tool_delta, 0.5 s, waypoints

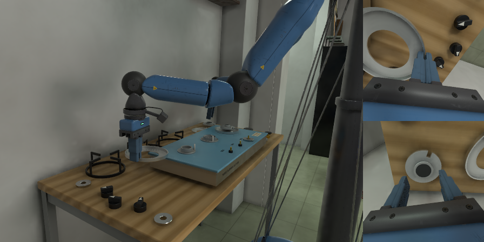R 193 327 1642, -13 99 5, -31 0 -95, 62. L -137 281 749, -1 100 0, -40 -1 -92, 4. Base. Camera 394, 0 22 98, 100 -2 0

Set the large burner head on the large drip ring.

R500500500 L541371470500500500496 B500500500
